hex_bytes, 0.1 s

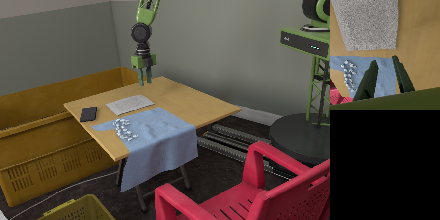R -134 460 1346, -5 100 -4, 74 6 67, 35. Camera 1091, -4 41 91, 100 9 0

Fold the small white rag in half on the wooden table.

88E88586C7FF8058A2A9C
